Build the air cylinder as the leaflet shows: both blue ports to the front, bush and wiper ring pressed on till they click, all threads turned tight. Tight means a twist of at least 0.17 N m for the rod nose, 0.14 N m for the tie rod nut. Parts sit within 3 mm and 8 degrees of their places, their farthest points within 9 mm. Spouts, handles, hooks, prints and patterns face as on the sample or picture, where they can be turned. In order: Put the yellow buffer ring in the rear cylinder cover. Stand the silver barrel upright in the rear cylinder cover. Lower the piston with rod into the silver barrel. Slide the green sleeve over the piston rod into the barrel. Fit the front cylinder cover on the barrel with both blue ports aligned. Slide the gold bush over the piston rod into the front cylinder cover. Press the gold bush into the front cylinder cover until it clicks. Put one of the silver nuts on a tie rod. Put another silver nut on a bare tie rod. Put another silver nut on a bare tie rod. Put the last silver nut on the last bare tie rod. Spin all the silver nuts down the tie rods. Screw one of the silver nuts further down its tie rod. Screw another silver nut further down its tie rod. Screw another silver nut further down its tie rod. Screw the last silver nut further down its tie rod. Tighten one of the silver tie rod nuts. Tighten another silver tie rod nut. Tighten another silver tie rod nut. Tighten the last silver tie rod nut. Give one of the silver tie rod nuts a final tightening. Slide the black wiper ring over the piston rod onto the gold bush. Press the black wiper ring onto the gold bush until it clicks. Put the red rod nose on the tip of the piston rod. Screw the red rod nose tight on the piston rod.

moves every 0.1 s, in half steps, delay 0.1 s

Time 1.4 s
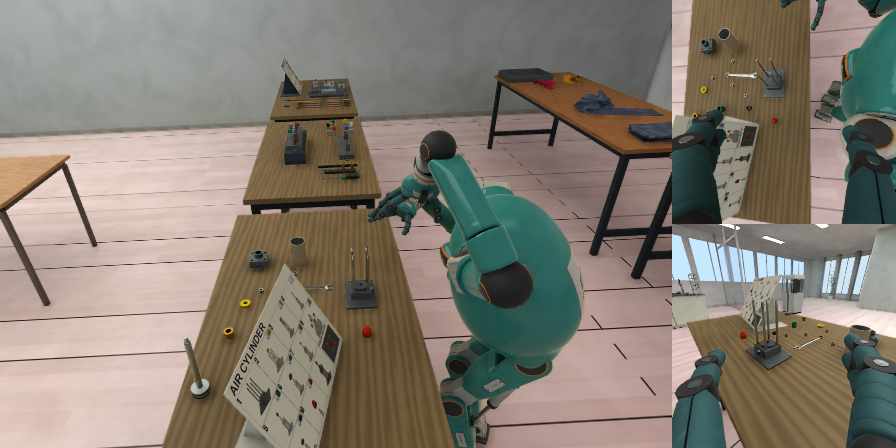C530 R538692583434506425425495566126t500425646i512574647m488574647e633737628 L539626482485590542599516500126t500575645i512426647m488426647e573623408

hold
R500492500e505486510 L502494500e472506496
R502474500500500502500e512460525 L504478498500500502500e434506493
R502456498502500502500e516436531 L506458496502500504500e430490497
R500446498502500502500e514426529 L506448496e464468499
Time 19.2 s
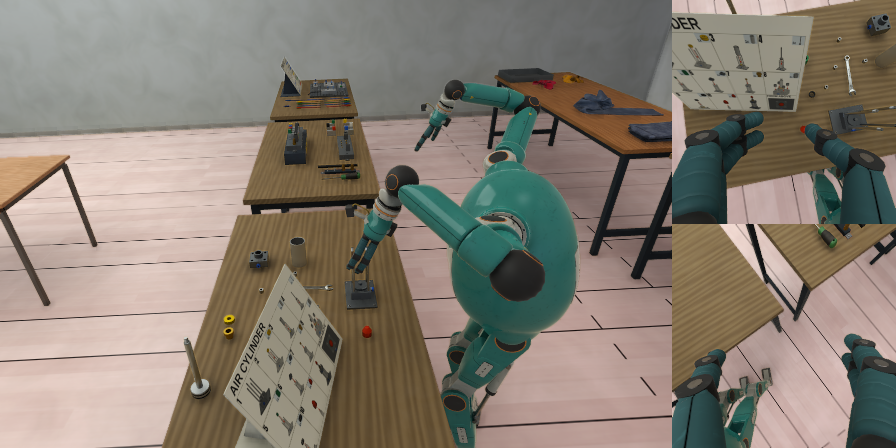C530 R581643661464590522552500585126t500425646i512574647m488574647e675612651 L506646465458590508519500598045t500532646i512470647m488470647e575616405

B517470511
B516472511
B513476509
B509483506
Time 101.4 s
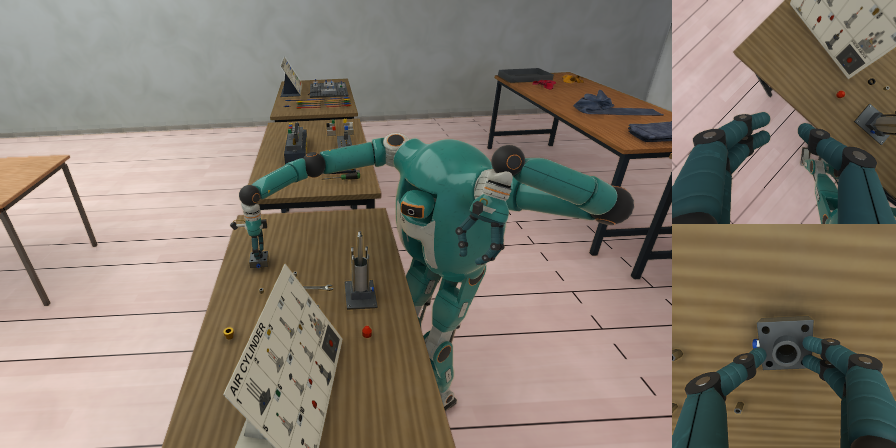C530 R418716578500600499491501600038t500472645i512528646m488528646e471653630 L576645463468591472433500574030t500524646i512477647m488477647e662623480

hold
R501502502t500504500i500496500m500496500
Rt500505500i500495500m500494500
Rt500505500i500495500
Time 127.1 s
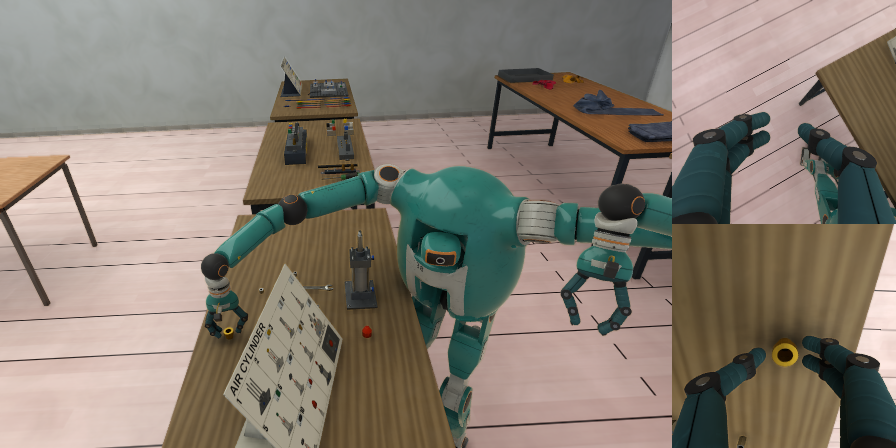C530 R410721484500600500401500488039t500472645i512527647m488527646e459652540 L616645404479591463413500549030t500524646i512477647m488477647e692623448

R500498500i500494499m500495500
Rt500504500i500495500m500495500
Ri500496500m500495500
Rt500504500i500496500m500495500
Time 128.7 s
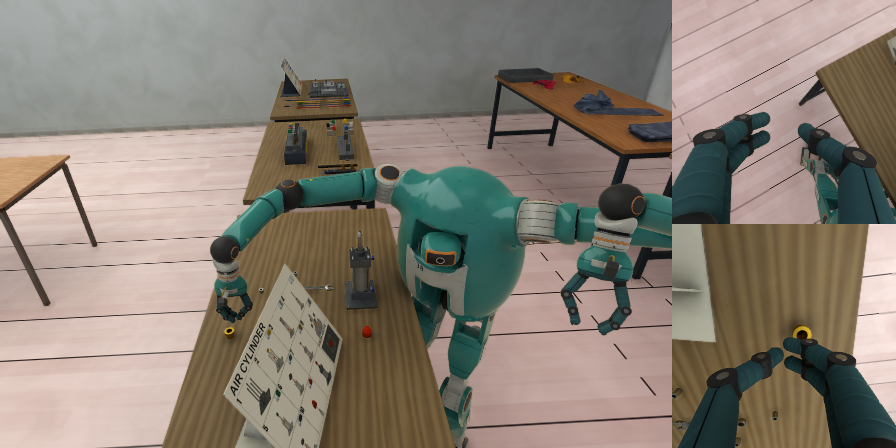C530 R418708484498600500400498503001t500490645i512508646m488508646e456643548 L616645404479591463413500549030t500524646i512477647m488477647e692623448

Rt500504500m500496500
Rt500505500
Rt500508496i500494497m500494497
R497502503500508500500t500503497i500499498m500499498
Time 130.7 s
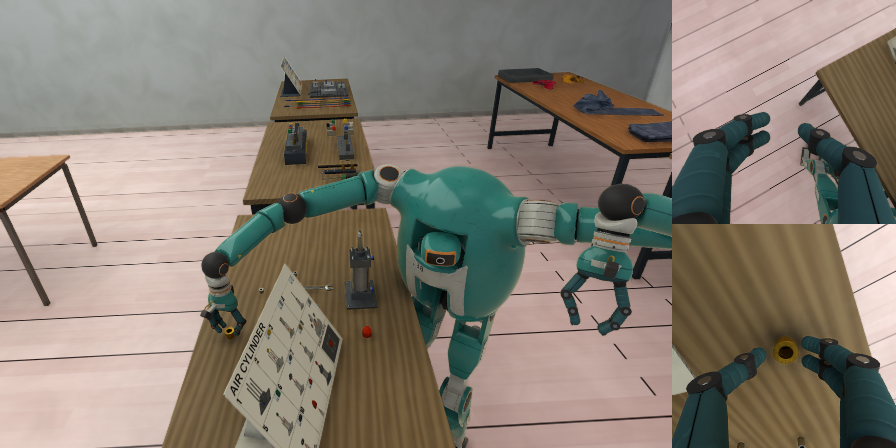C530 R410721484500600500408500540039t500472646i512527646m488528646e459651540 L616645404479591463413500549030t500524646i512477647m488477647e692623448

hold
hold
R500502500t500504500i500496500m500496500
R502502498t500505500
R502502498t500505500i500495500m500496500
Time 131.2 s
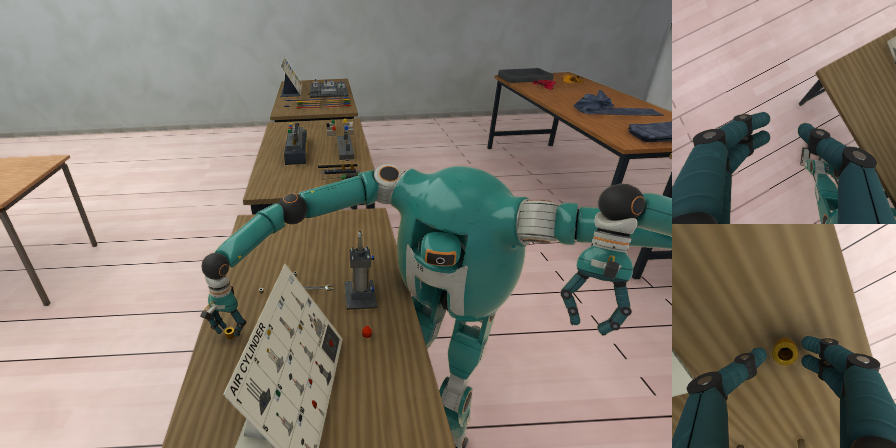C530 R410721484500600500408500540036t500473646i512526646m488526646e459651540 L616645404479591463413500549030t500524646i512477647m488477647e692623448

Rt500505500i500495500m500496500
Rt500505500i500495500m500496500
Rt500505500i500495500m500496500
Rt500505500i500495500m500501500
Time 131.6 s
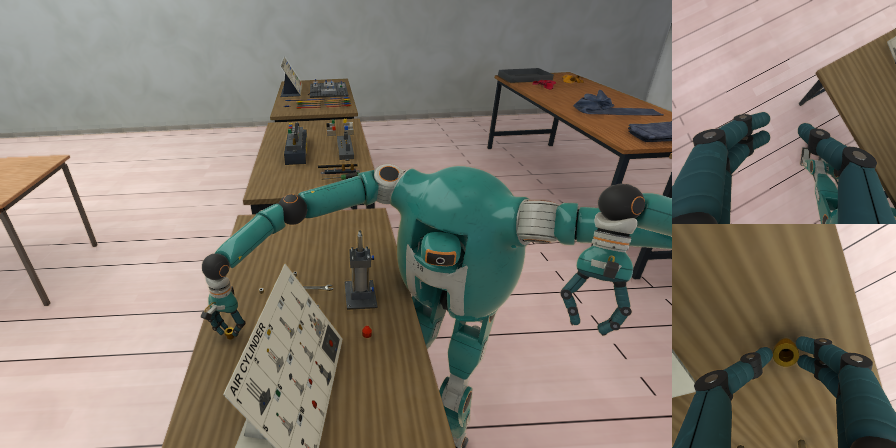C530 R410721484500600500408500540025t500479646i512520646m488522646e459651540 L616645404479591463413500549030t500524646i512477647m488477647e692623448

Rt500499500i500495500m500501500
Rt500506498i500496499m500495499
R500496500t500516494i500490496m500486496
R500478500t500517493i500490496m500487496
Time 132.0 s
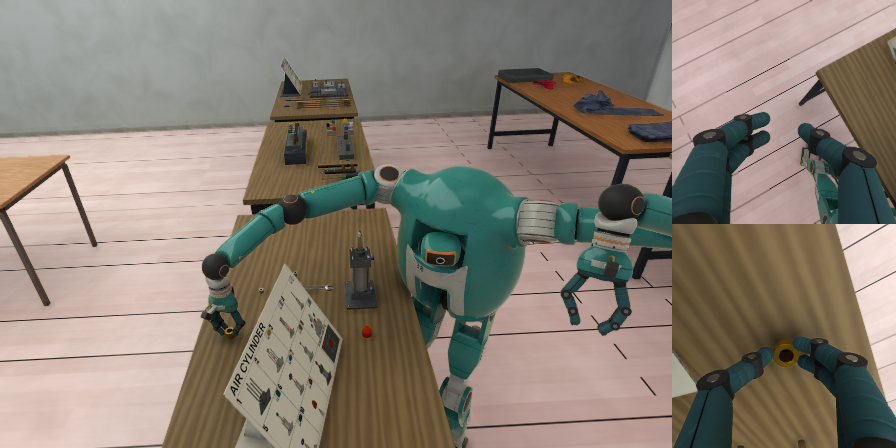C530 R410721484500600500408500540021t500481645i512517646m488522647e459651540 L616645404479591463413500549030t500524646i512477647m488477647e692623448

R500458502t500518492i500489495m500486495
R509452504t500519491i500487495m500483494
R523454509502500502500t500520491i500486495m500481494
R545462517503500503500t500513494i500489496m500486495
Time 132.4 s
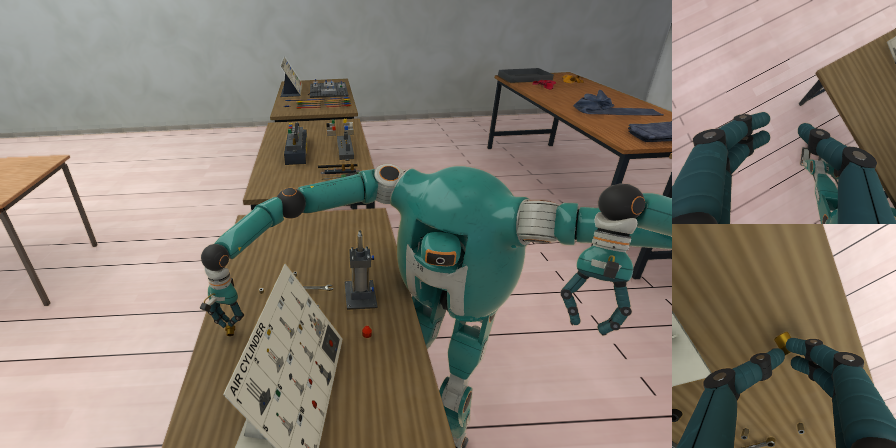C530 R413712484499600501408499540000t500498638i512506642m488508642e457646544 L616645404479591463413500549030t500524646i512477647m488477647e692623448

R563466525501500504500t500489508i500507505m500507505
R554478523500500502500t500491508i500504505m500505505
R527490510t500493506i500502504m500503504
R506500501t500501502i500497501m500498501
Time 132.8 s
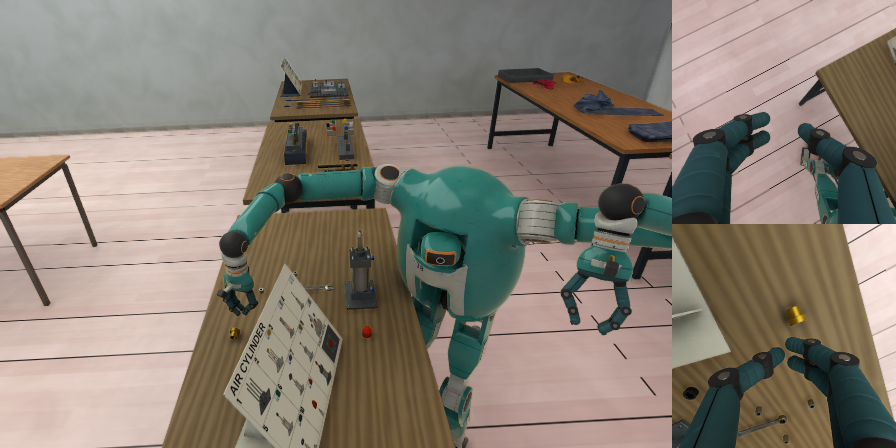C530 R422706488496600501408496539003t500491645i512510646m488512646e455641555 L616645404479591463413500549030t500524646i512477647m488477647e692623448

Rt500504500i500495500m500496500
Rt500504500i500495500m500495500
Rm500495500
Rt500503499i500497499m500498499
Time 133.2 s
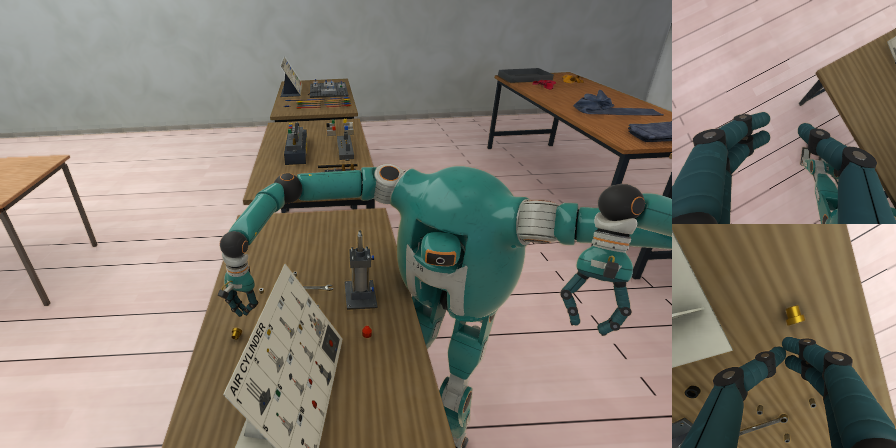C530 R422706488497600501408497540000t500494645i512506647m488507647e455641556 L616645404479591463413500549030t500524646i512477647m488477647e692623448

Rt500513494i500489495m500491496
R492504500t500507495i500495496m500496497
R482506500t500491500i500510500m500510501
R469510501500500498500t500477501i500519500m500521501
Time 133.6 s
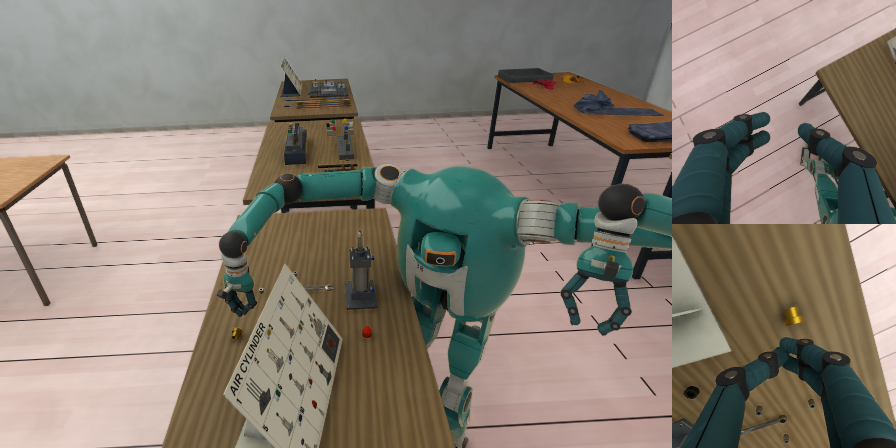C530 R421707488497600501408497540000t500497644i512504646m488505645e455641555 L616645404479591463413500549030t500524646i512477647m488477647e692623448

R461514498499500496500t500475502i500521501m500524501
R460514496497500497500t500480501i500519501
R469510497t500490500m500509500
R482506500500500500500
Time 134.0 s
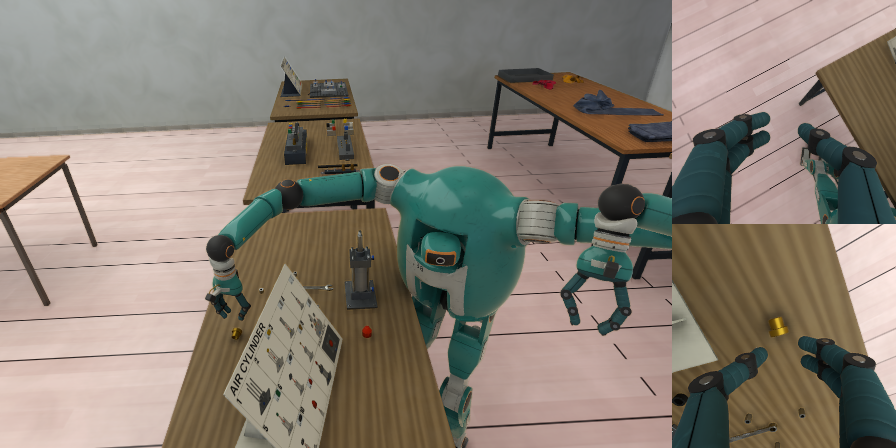C530 R413710488500600500408500540038t500471646i512526647m488528646e456644550 L616645404479591463413500549030t500524646i512477647m488477647e692623448

hold
hold
R506482511
R509466523
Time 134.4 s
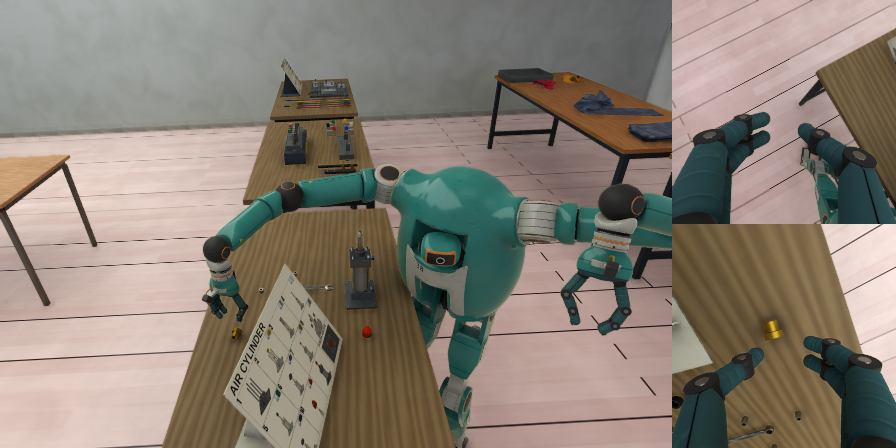C530 R413709489500600500408500539043t500469645i512530647m488529646e456644550 L616645404479591463413500549030t500524646i512477647m488477647e692623448

R510458526
R511464524
R507478515
R503494505
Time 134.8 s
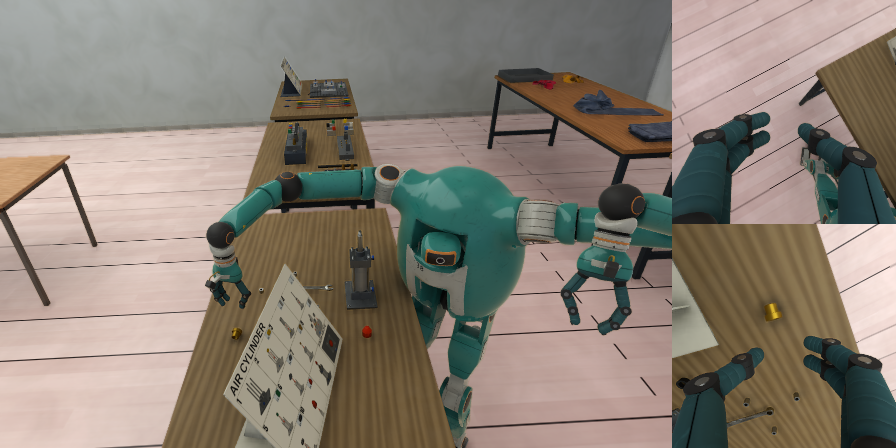C530 R414701494499600500408499540043t500469645i512530647m488529646e455640557 L616645404479591463413500549030t500524646i512477647m488477647e692623448

hold
hold
R500500500496500501500t500498500i500503500m500503500
R500502498494498501500 L500500500
R500504500492496502500i500502500
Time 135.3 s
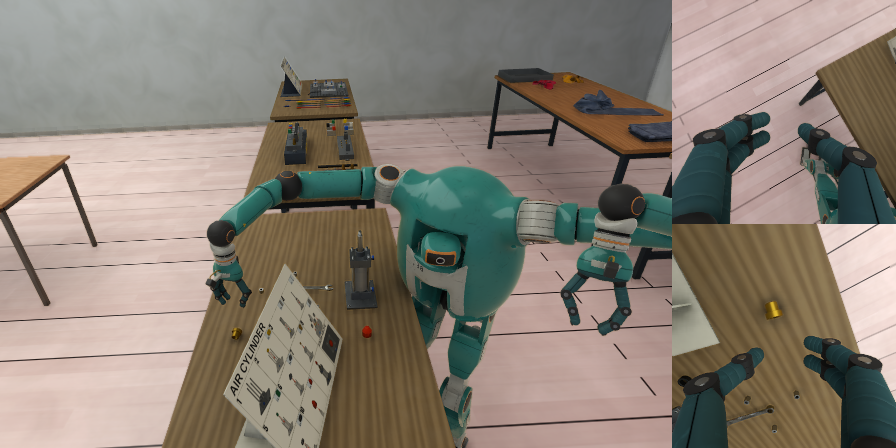C530 R415701494499600499408500539044t500469645i512530647m488530646e455639558 L616645404479591463413500549030t500524646i512477647m488477647e692623448

R500504500491494504500
R502508498485492507500
R502512498477488509500
R502512498472486510500
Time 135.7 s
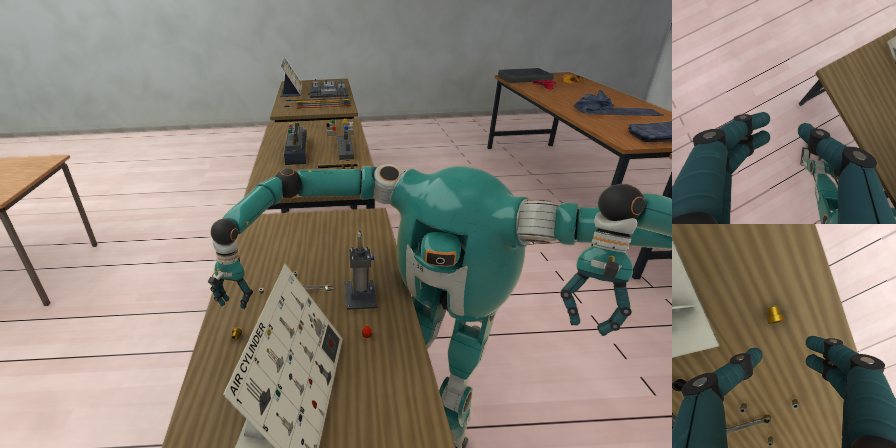C530 R415703493495599489406499534048t500467645i512532647m488532646e454640566 L616645404479591463413500549030t500524646i512477647m488477647e692623448

R503512497470484511500
R503514495470484511500
R503514495470484511500
R503514495470484511500
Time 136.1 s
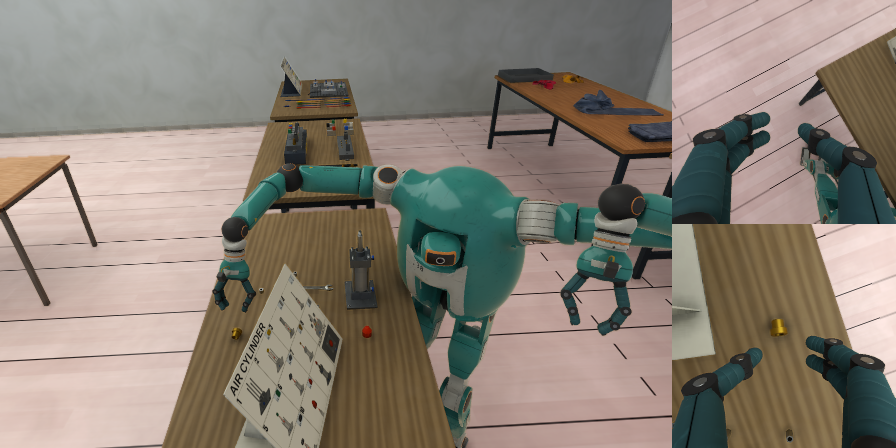C530 R415705492490595469403498525048t500467645i512532647m488532646e455641576 L616645404479591463413500549030t500524646i512477647m488477647e692623448

R503514497470484511500
R503516497468484511500
R503514495468484511500
R503514495470484511500
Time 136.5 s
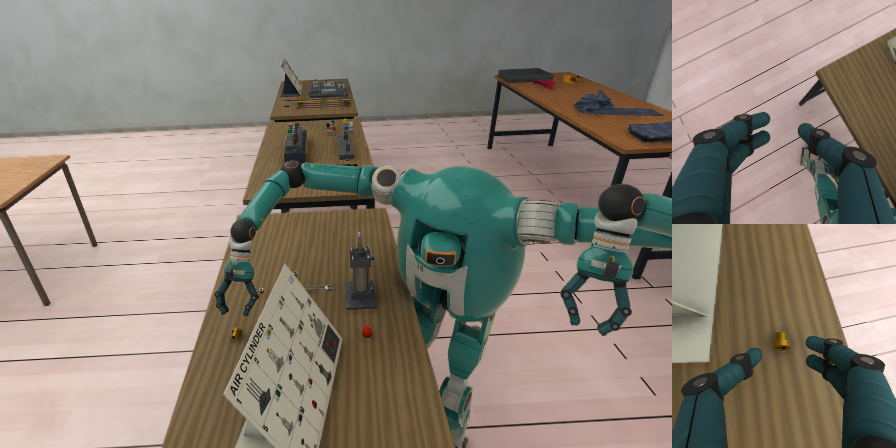C530 R415708490487584447401493514048t500467645i512532647m488532646e457643586 L616645404479591463413500549030t500524646i512477647m488477647e692623448

R501514496470484513500
R501514496468484513500
R501514496468484511500
R501516496470484511500
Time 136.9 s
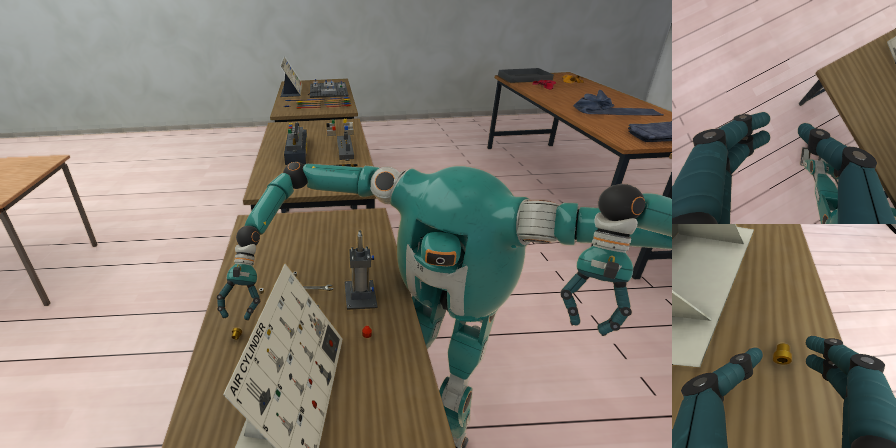C530 R415710489487568428401486505048t500467645i512532647m488532646e459647593 L616645404479591463413500549030t500524646i512477647m488477647e692623448

R501518494472486512500
R499534488480490511500e516588507
R499550484491494506500e516590490
R499550486496498501500e513572485
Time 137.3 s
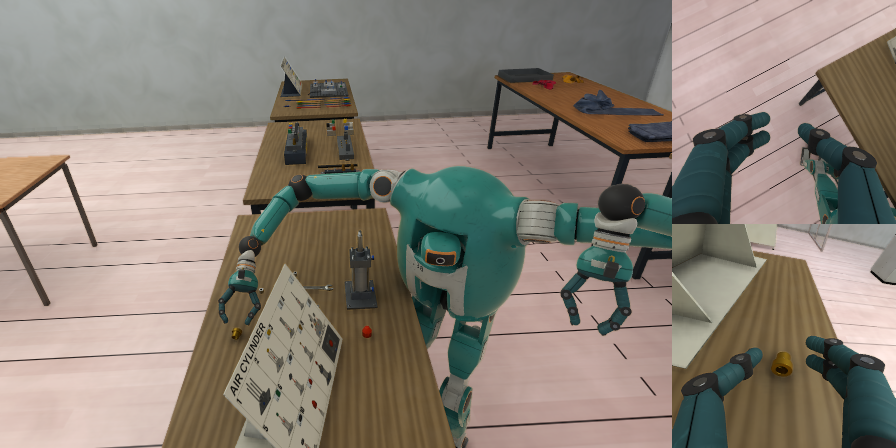C530 R415715488490551415402478499048t500467645i512532647m488532646e461663597 L616645404479591463413500549030t500524646i512477647m488477647e692623448

R498532490498500500500e510544490
R501520496e505522495
Re504506499
hold
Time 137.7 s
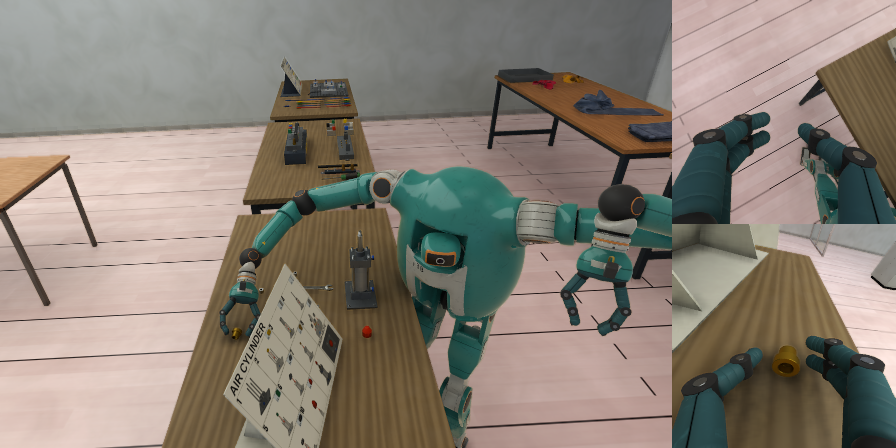C530 R415723486490550414402478498048t500467645i512532647m488532646e464674594 L616645404479591463413500549030t500524646i512477647m488477647e692624448

hold
hold
hold
R497500507500510500500
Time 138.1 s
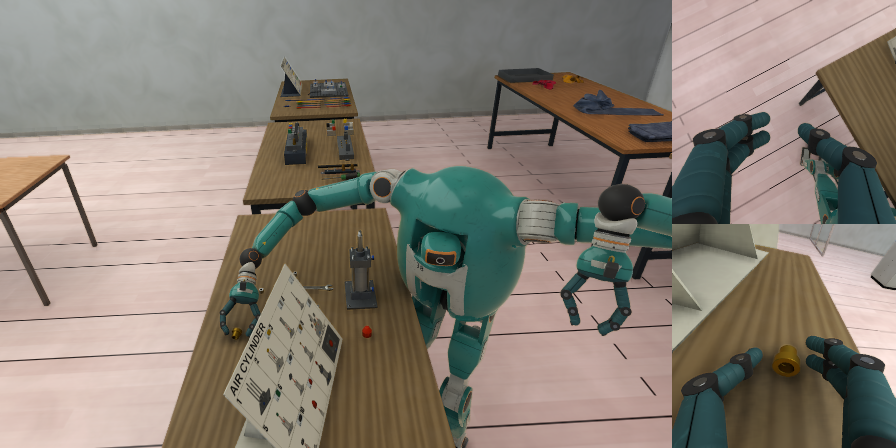C530 R415723486490550414402478498048t500467645i512532647m488532646e464674594 L616645404479591463413500549030t500524646i512477647m488477647e692623448

R494502511500518500500
R498502509500514500500
hold
hold
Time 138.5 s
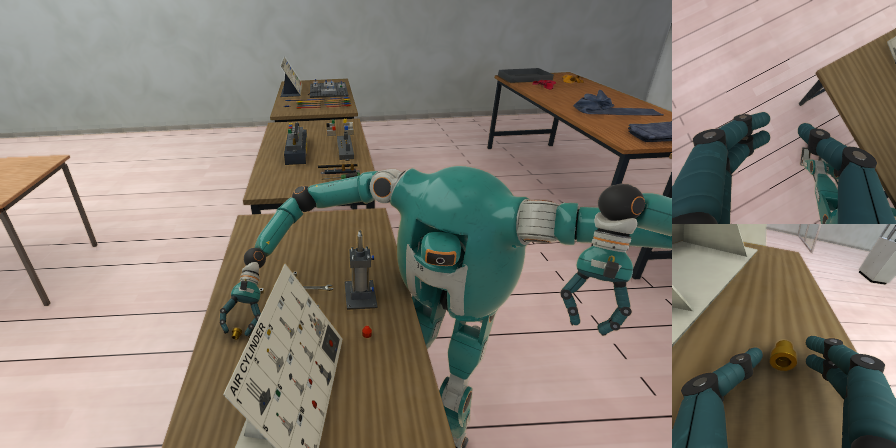C530 R414723487483550415403478507048t500467645i512532647m488532646e463671596 L616645404479591463413500549030t500524646i512477647m488477647e692623448

hold
Rt500510500i500509500m500487501
hold
Rm500486500
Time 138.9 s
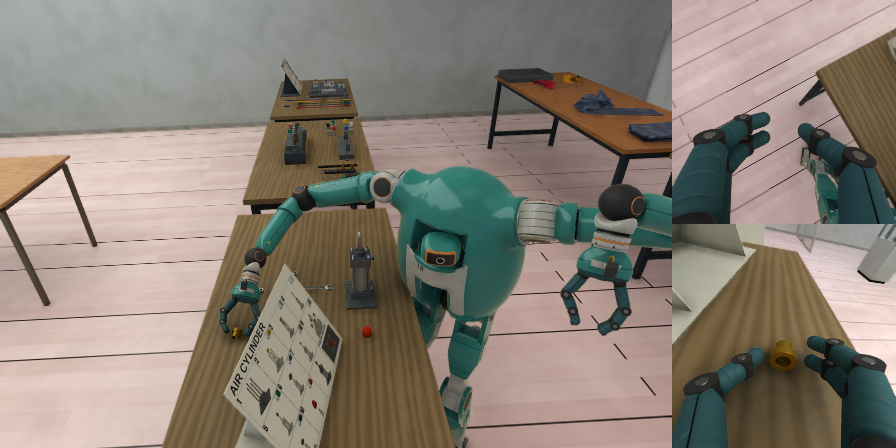C530 R414723487482550415403478507043t500472646i512536647m488527647e463671596 L616645404479591463413500549030t500524646i512477647m488477647e692623448

Rt500504500
hold
Rt500502500m500494499
Rt500504500m500492498
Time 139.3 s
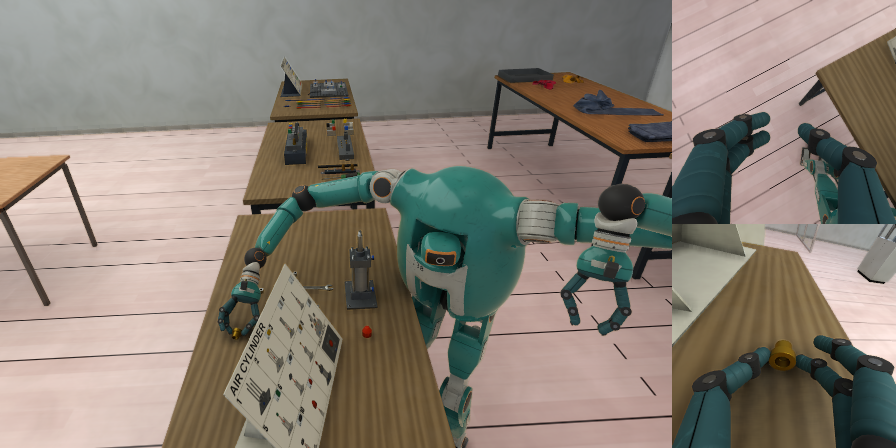C530 R414723487482550415403478507036t500476646i512540647m488519647e463671596 L616645404479591463413500549030t500524646i512477647m488477647e692623448

Rt500505499m500490497
Rt500506499m500489497
Rt500507498m500489496
Rt500509497m500489496
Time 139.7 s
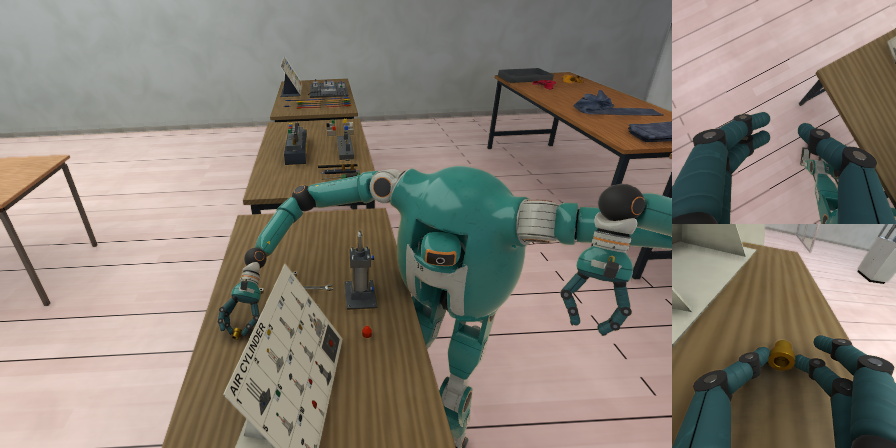C530 R414723487482550415403478507035t500476646i512540647m488517647e463671596 L616645404479591463413500549030t500524646i512477647m488477647e692623448

hold
R500498502
R501488506502500500500
R504476507504500499500
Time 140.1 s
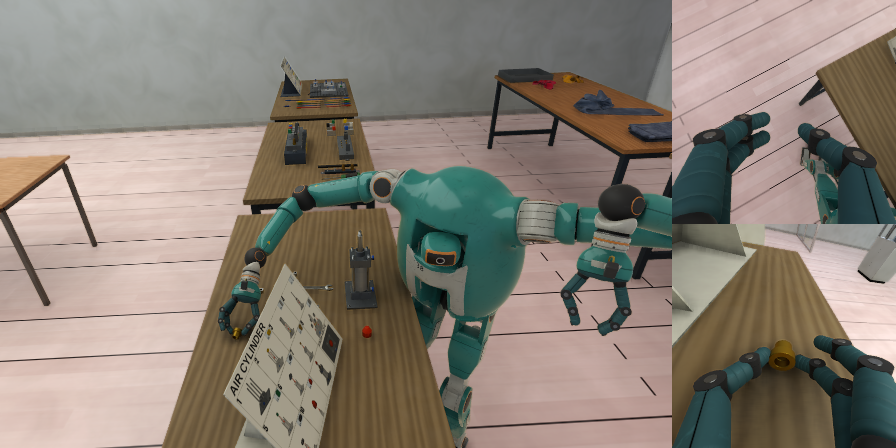C530 R414722488482550415403478507035t500477646i512540647m488517647e463670597 L616645404479591463413500549030t500524646i512477647m488477647e692623448

R503480505508500498500
R503490503512502497500
R500496502515502495500
R499496504517502494500
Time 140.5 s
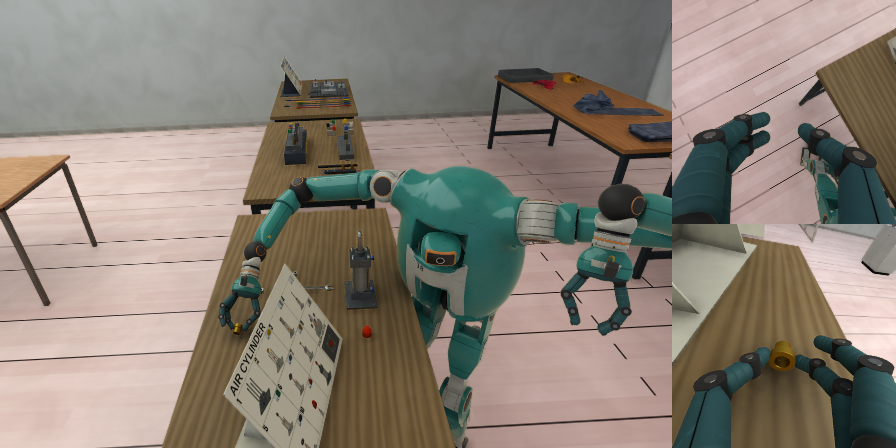C530 R415720488483556419402479506035t500477646i512540647m488517647e462663597 L616645404479591463413500549030t500524646i512477647m488477647e692623448

R501496506517502494500
R503494505519502494500
R504494507523504493500
R504494509529504492500
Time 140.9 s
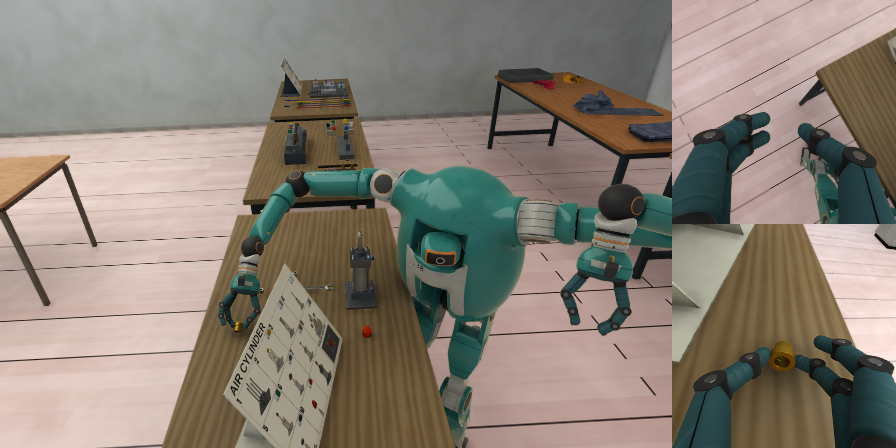C530 R416719490485568428402483505035t500477646i512540647m488517647e459655594 L616645404479591463413500549030t500524646i512477647m488477647e692623448

R503494512531504491500
R503496512531504491500
R505498511530504489500
R505496511528504490500e491486467
